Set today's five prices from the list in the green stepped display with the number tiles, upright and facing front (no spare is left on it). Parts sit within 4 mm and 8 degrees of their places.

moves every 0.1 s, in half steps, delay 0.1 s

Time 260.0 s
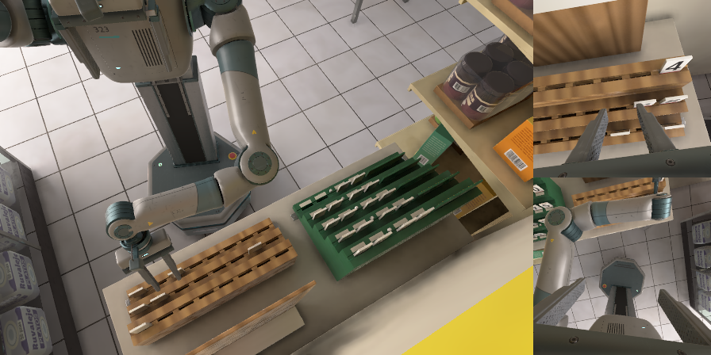C564 R433628372500600501401500486128e352575356 L428747286521590463412501452051e488689351

L462516459
L484512477
hold
hold
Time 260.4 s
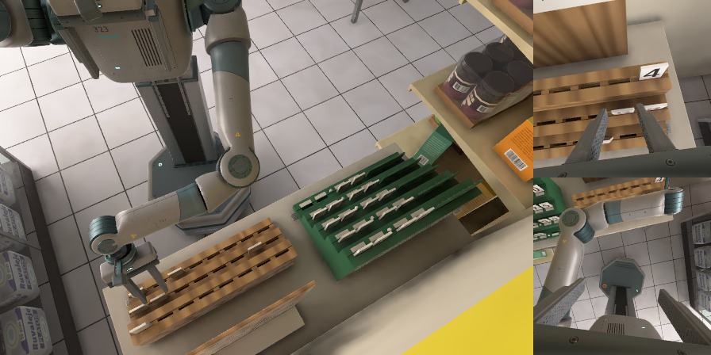C564 R433628372500600500401500486128e352575356 L423750280521590462412500452051e481689350

hold
hold
hold
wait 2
L501498501
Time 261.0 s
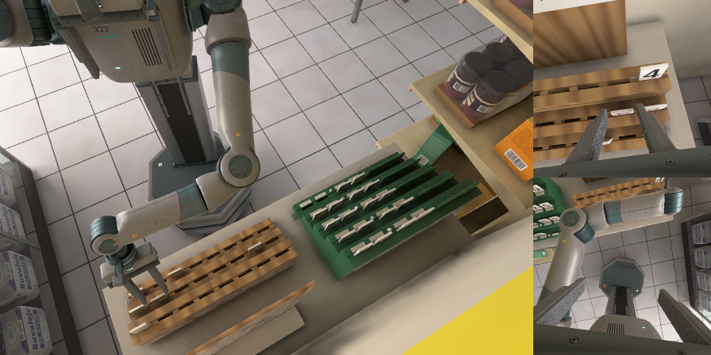C564 R434628372500600501401500486128e352575356 L423750280521590462412500452051e481689350

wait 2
L504516499
L507534493
L507546490
L507546490
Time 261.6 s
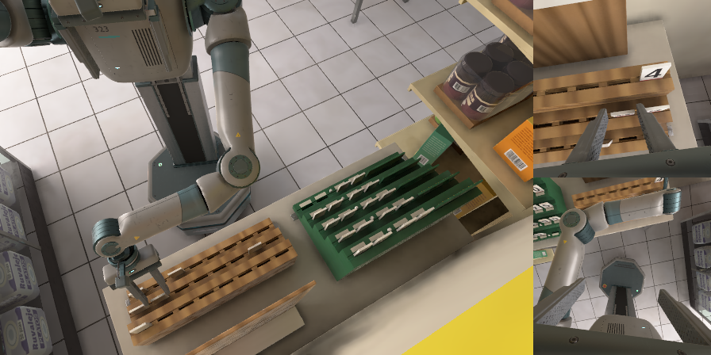C564 R434628372500600501401500486128e352575356 L424754279521590462412500452051e481691351

L505536493
L504522496
hold
hold
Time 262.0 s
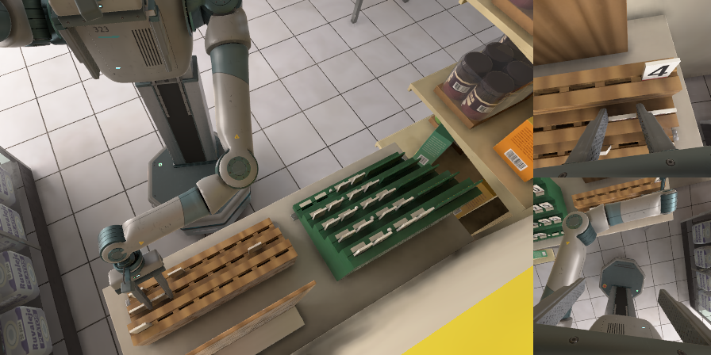C564 R433628372500600501401500486128e352575356 L425759277521590462412500452051e480693352

hold
L500498503500500500484
hold
hold
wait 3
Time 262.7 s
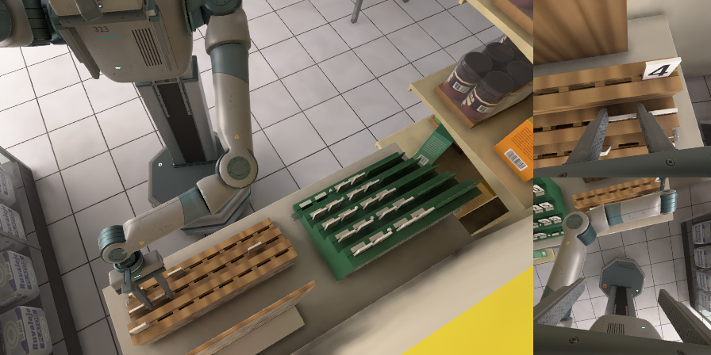C564 R434628372500600501401500486128e352575356 L425759278521590462412500452043e480693352

L500498503500500500490
L500490503500500500490
L500482503
L501470501
L501458504e505476490
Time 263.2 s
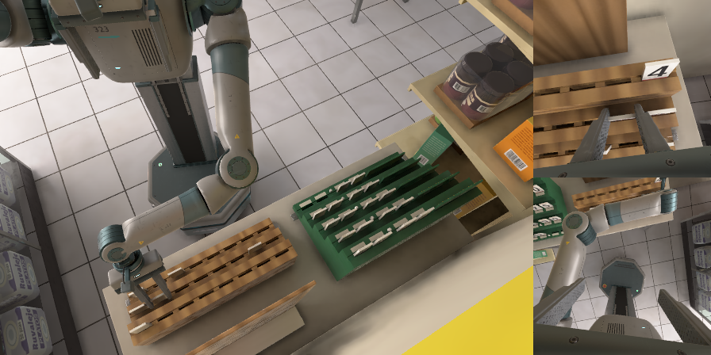C564 R434628372500600501401500486128e352575356 L425757278521590462412500452043e481692352

L499440514e510470488
L500426527e520468490
L516430550e541478498
L540442570
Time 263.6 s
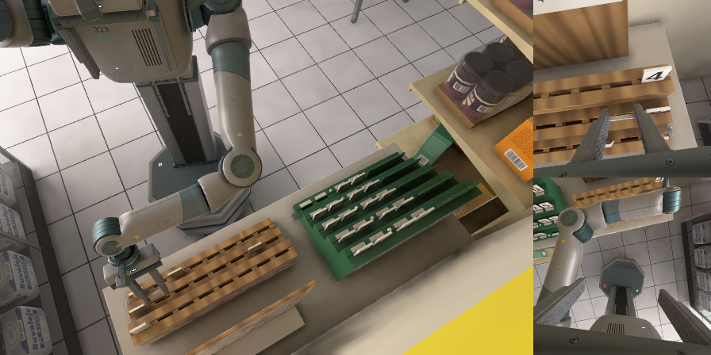C564 R433628372500600501401500486128e352575356 L425747281521590461412500452043e485688350

L570466582
L597488588
L615502587e623516545
L622510586e628514554
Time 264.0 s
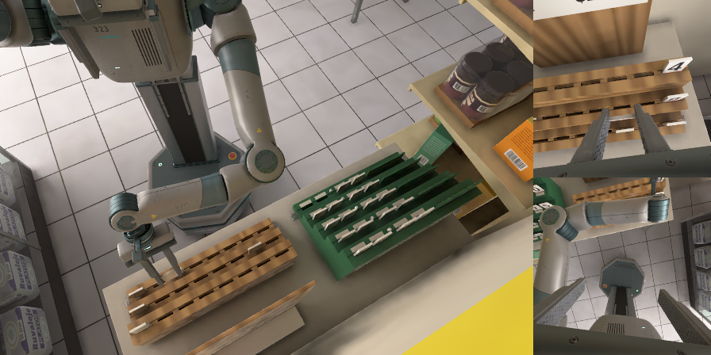C564 R434628372500600501401500486128e352575356 L441743296520590461412499452043e502689355

L622512586e626510561
L621514584e623510569
L621512584e620506574
L621512584e618502581
